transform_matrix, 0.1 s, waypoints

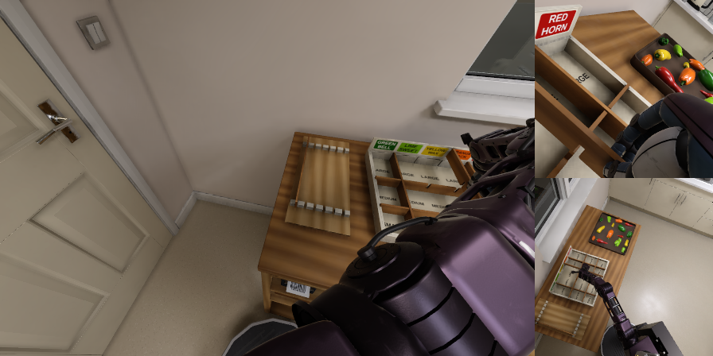R 81 -781 97, 8 -7 -99, -66 -75 0, 1, tips 14 33 104, 18 47 103, 4 46 105, -10 49 102, -23 53 92. Base. Head -34 49. Camera 114 -49 583, 54 -37 -75, -56 -83 0
matrix: 0.745 -0.663 0.079 0.081 -0.659 -0.749 -0.070 -0.781 0.106 0.000 -0.994 0.097; gripper: 0.001; thumb: 0.014 0.033 0.104; index: 0.018 0.047 0.103; middle: 0.004 0.046 0.105; ring: -0.010 0.049 0.102; little: -0.023 0.053 0.092
base: 0.000 0.000 0.000
head: -0.600 0.851

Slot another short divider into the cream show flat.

matrix: 0.756 -0.649 0.084 0.085 -0.645 -0.761 -0.070 -0.783 0.110 -0.001 -0.994 0.088; gripper: 0.000; thumb: 0.015 0.046 0.100; index: 0.017 0.039 0.100; middle: 0.004 0.041 0.102; little: -0.024 0.054 0.092
head: -0.594 0.852
